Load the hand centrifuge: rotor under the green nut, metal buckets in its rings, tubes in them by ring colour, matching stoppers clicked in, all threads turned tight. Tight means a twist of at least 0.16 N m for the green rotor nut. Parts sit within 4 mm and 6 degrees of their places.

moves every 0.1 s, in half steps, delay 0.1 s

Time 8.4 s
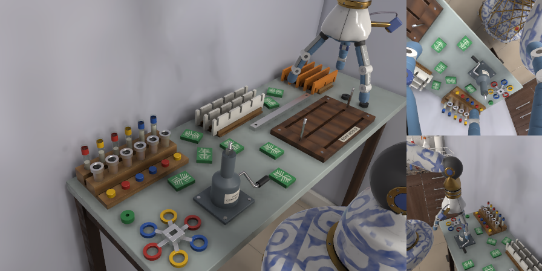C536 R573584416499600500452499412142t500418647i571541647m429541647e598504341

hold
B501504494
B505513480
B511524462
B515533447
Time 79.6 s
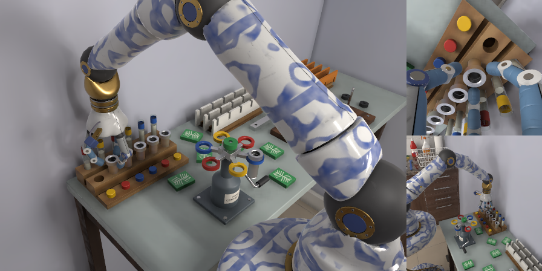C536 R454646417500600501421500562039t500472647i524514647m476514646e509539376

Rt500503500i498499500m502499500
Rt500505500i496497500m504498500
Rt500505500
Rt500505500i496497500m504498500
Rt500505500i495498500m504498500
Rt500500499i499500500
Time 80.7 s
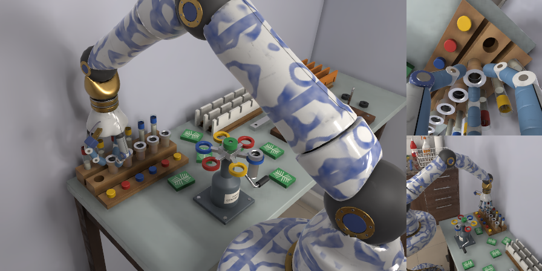C536 R454646417500600501421500562027t500479646i519511647m481511646e509539375

R500480500t500509496i488492494m510494495
R500460500t500507498i491493496m508496497
R503434499
R509416499t500508497
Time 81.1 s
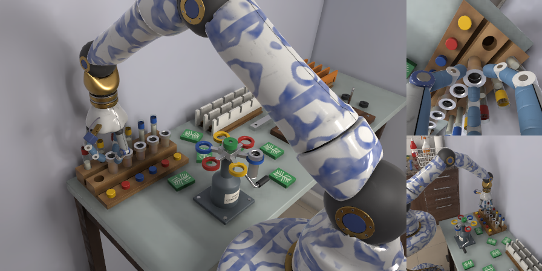C536 R454642417500600501421500562026t500480646i518511646m482510646e510537375

R526408499
R548410498498502499500t500509496i489492495m510495496
R571424499t500510496i488491494m511494495
R591442497498504499500t500511495i486490493m512493494
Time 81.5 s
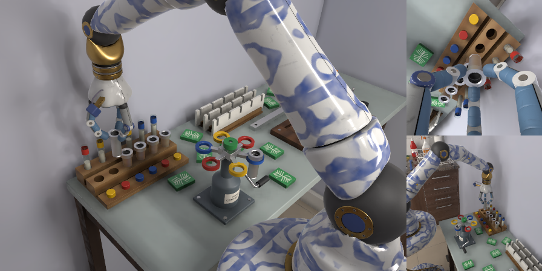C536 R459623417500600500422500562027t500480647i519511647m482511646e517527370

R599458496
R604464496501504498500
R604466496501506498500
R606466497499506497500
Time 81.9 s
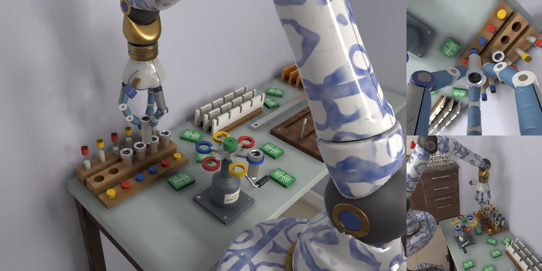C536 R479613417499600501423499564026t500480646i519511647m482510646e531516364

R604466496498504499500
R604466496498504499500
R606466495499504497500
R606468497499504497500
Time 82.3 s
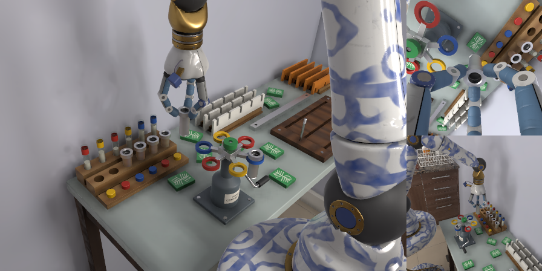C536 R501606416499600500425499566026t500480646i519511647m482510646e545508356

R604468496499504497500
R603468498499506497500
R593484496
R576504496498504499500
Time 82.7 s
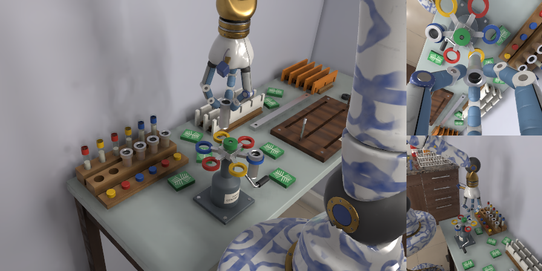C536 R523599415500600500427499569026t500480646i519511647m482510646e555504348

R547520500
R519526501t500507497i491492495m507495497
R504520501501500498500
hold
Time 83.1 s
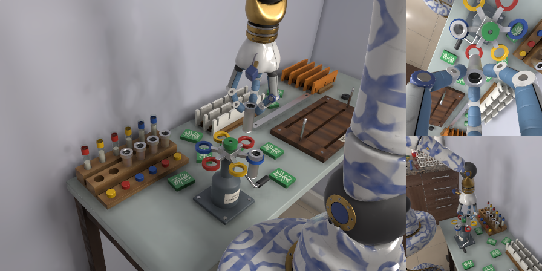C536 R534602415499600500429500570026t500480646i519511647m482510646e557504346

Rt500508497i490493495
hold
R500502500
R501512496
R501524496
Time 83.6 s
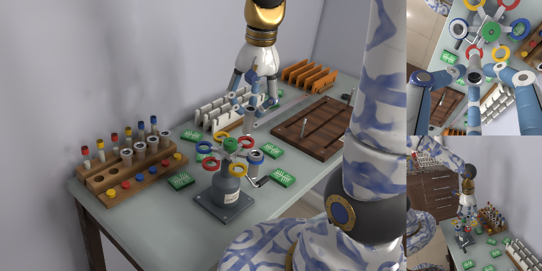C536 R534604415500600500429500570027t500479647i519510647m482510646e557504347

R500528496
R501526498
R500530500
R499538502
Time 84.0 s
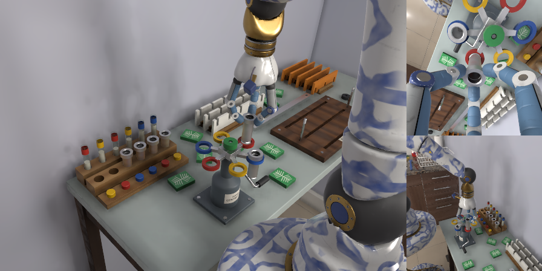C536 R534609414500600500429500570027t500479647i519511647m482510646e556504348

R499546502
R500550500
R500542500t500510496i489492494m509494495
R500530500t500511495i487491493m511494494
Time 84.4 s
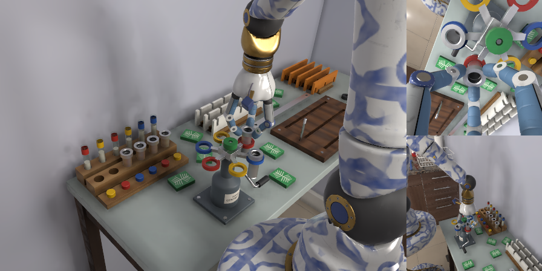C536 R534619415500600500429500570027t500479647i519510647m482510646e553506355

R500514500t500512495i487490493m511493494
Rt500508497i491493496m507496497
hold
hold
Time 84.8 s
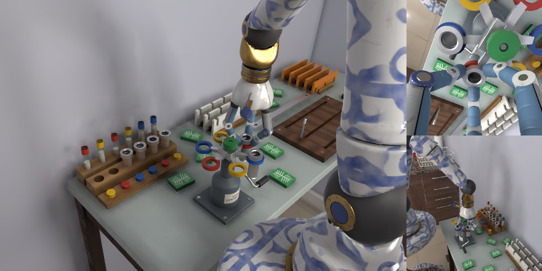C536 R534622415500600500429500570026t500479647i519510646m482510645e552507356

Rt500504499i495496498m503498499
Rt500501500i499500500m500499500
Rt500499500i501500500m499500500
Rt500499499i501501499m499501499
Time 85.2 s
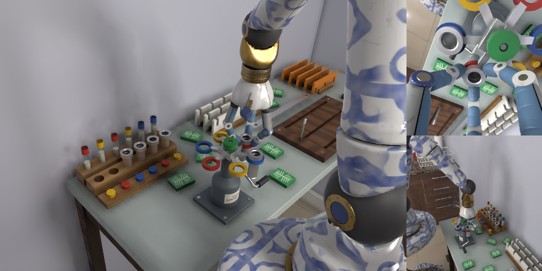C536 R534622415500600500429500570028t500478647i520511647m481510646e552507356

Rt500498499i502501499m498501499
Rt500497500i502501500m498501500
Rt500495500i504502500m496503501
Ri503502500
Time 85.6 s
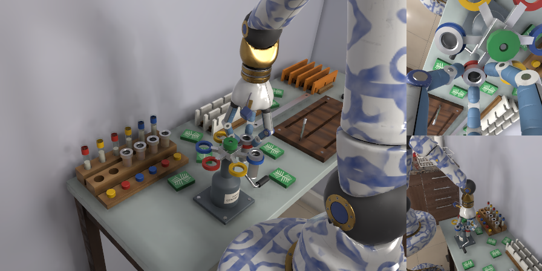C536 R534622415500600500429500570033t500475647i522512647m479511645e552507356

Rt500498500
hold
R500490500
R500474500
R493454502
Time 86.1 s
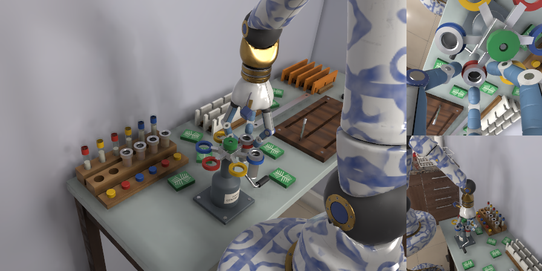C536 R534621415500600500429500570040t500472647i524514646m477514646e553506355

R482436504
R459442506500498500500
R430466510500496500500
R410496513500496500500
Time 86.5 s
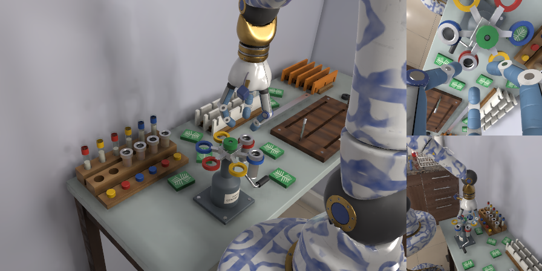C536 R529610416500600500428500570040t500472647i524514646m476514646e554505351

R403518515500496500500
R403530515500494500500
R403534515
R403534513499496502500
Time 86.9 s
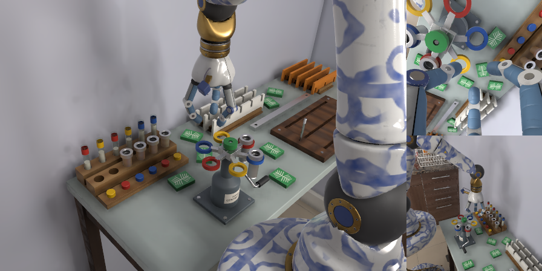C536 R507613419501600500426501567040t500472647i524514646m476514646e542510360

R403532513501496503500
R403534515501494503500
R403534515
R405534514501496503500
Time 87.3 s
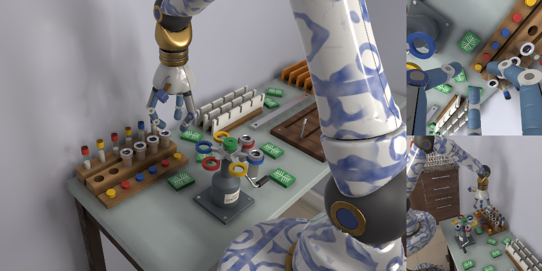C536 R489619421501600500424501565040t500472647i524514646m476514646e533516367

R405532514502496501500
R412532514502494501500
R421532511
R443530509501498503500
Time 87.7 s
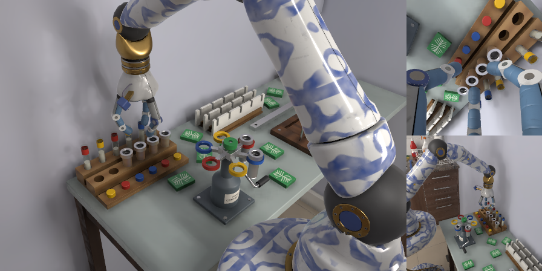C536 R470626423501600500422501562040t500472647i524514646m476514646e521526373

R471526504
R490520503
R497512501
R500506500
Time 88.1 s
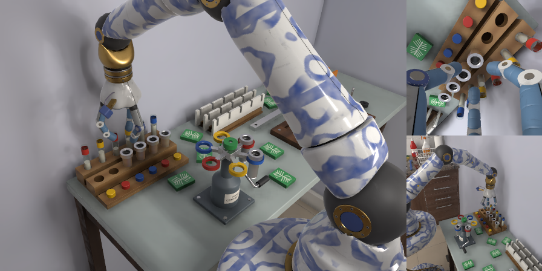C536 R462632424501600500421500562040t500472647i524514646m477514646e515533376

R500502500
hold
hold
R500516500
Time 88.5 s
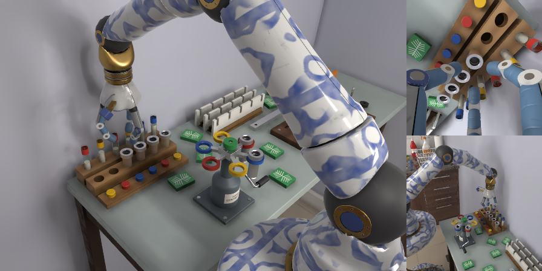C536 R461632425500600500421500562040t500472647i524514646m477514646e515533376

R500532500
R500546500
R501548503
R502544501
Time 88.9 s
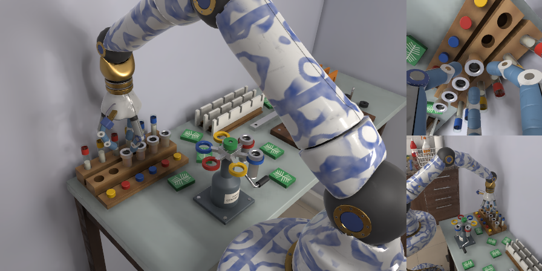C536 R461640425500600500421500562040t500472647i524514646m477514646e514535377

R500532500
R500516500
R500504500
hold
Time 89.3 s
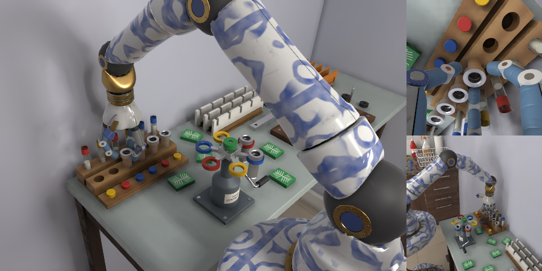C536 R461645425500600500421500562040t500472647i524514646m477514646e512539379

hold
Rt500503500i498499500m502499500
Rt500505500i496498500m504498500
Rt500505500
Rt500505500i496498500m504498500
Rt500505500i496498500m504498500
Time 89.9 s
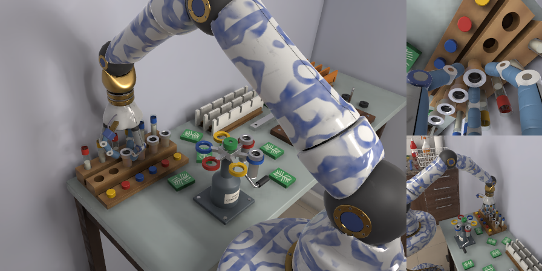C536 R461645425500600500421500562033t500477647i522512646m479512646e512538379

Rt500505500i496498500m504498500
Rt500502499i497498499m502498499
Rt500506497i492495496m507495496
Rt500510495i487492493m512492493
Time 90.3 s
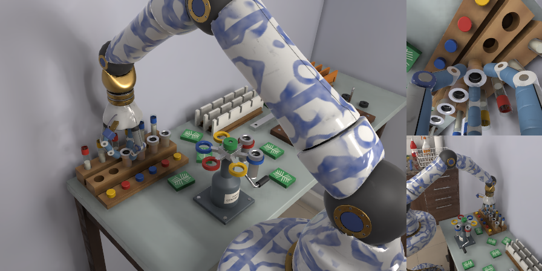C536 R461645425500600500421500562028t500479647i520512647m481511647e512538379

Rt500511495i487492493m513493493
R500496500
R500482500
R500462500
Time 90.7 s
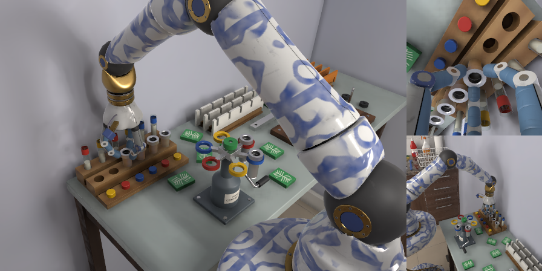C536 R461645425500600500421500562026t500480646i519511646m482510646e512538378

R500436500m512493495
R505418498
R515406493
R529404485
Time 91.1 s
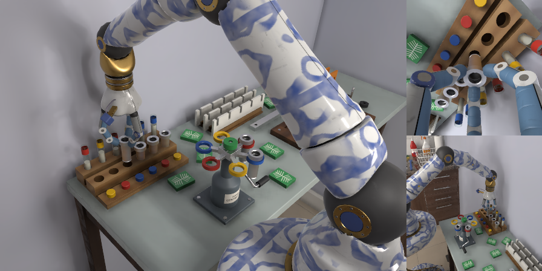C536 R462633425500600500421500562026t500480646i519511646m482510646e515533376

R548414475498502499500
R564428466498504499500
R577444458498504499500
R585456455498504499500
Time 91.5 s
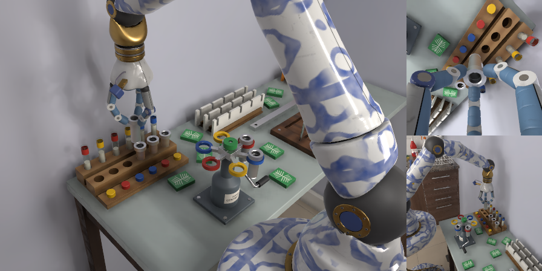C536 R471615420500600500422499563026t500480646i519511646m482510646e525520368

R590466452499506497500
R593472451
R593472451499504497500
R593472451498506499500
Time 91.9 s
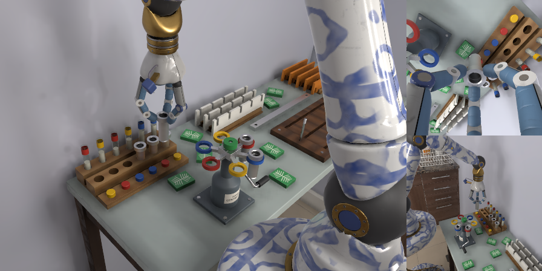C536 R489607410500600500424499565026t500480646i519511646m482510646e540509357

R591472451498506499500
R591472451
R593472451499504497500
R590474452499506497500
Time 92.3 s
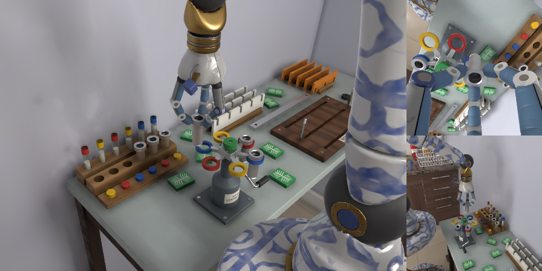C536 R508601400499600500426499567026t500480646i519511646m482510646e555503343

R579490459
R564510466499504497500
R539524480
R516528491i488491494m512494494
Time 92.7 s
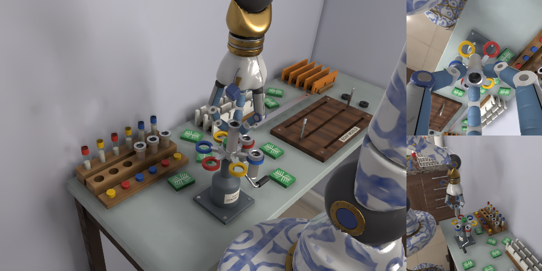C536 R525599392499600500428499570026t500480646i519511646m482510646e566502330

R503518499
R500506500
hold
hold
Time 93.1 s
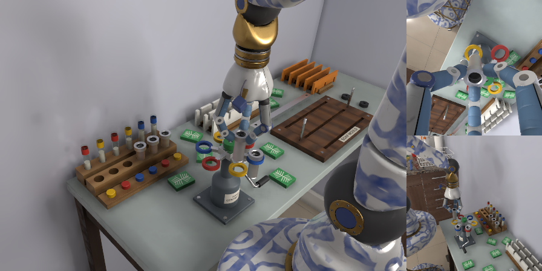C536 R527603391500600500429500570026t500480646i519511646m483511646e566502330

R503514499
R503526497
R503528497
R501526498
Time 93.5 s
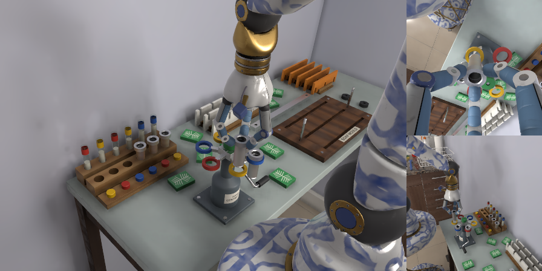C536 R528607390500600500429500570026t500480646i519511646m483511646e565502332

R500530500
R500538500
R502546501
R502550501
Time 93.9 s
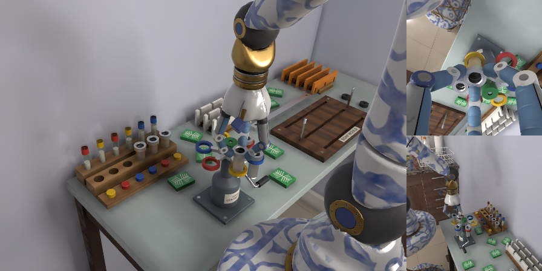C536 R528614390500600500429500570026t500480646i519511646m483511646e563502335

R499542502
R500528500
R503514499
hold
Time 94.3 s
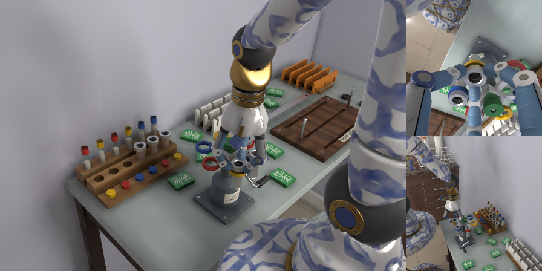C536 R528622390501600500429500570026t500480646i519511646m483511646e558503340

R500500500m511493494
hold
Rt500508496i490494495m508494496
Rt500503499i497498499m503498499
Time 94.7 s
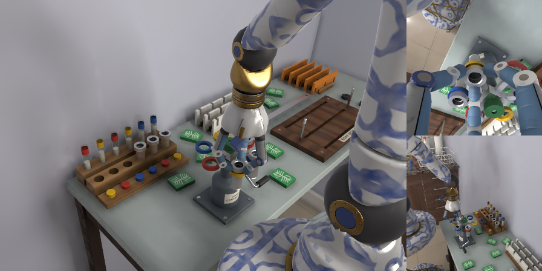C536 R528622390500600500429500570026t500480646i520511646m483511645e558503341

Rt500499500i501500500m500501500
Rt500499500i501501500m499501500
Rt500498500i501501500m498501500
Rt500498500i502501500m498501500
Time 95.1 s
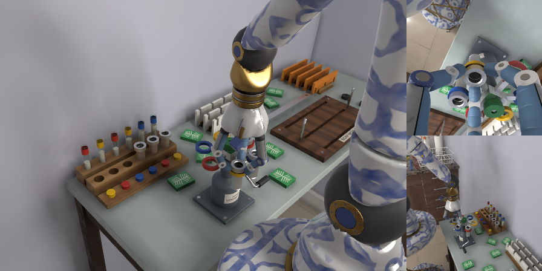C536 R528622390500600500429500570030t500478647i521512647m481512646e558503341

Rt500495500i504502500m496502500
Ri503502500
Ri501501500m497501501
Rm498501501
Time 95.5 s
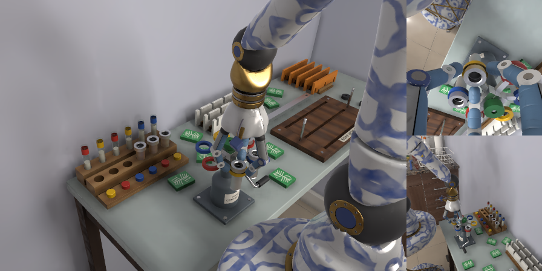C536 R528622390500600500429500570038t500473647i524514647m477513646e558503341

R500496500t500499500
R500482500
R497464501
R490442509
R479434518500498500500
